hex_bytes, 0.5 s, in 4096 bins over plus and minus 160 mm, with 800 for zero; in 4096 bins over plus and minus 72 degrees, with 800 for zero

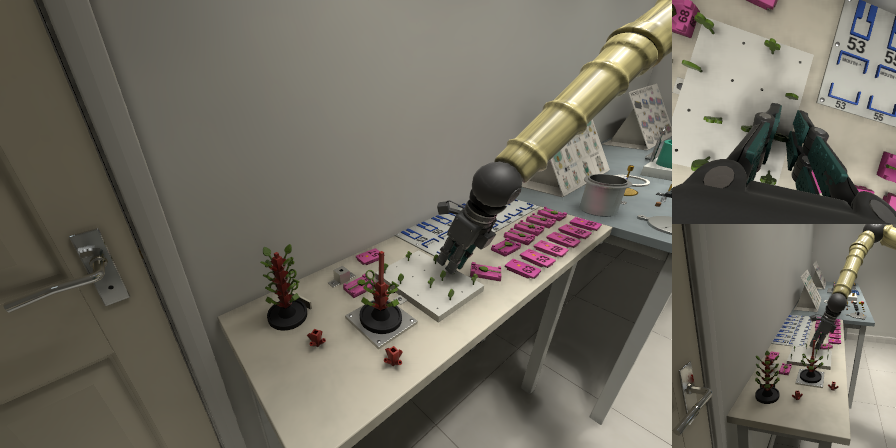R 251 453 648, -19 94 28, 82 -1 57, 19. Camera 506, -3 46 89, 100 7 0

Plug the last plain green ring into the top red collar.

8A97EF6627FC80180FFF0
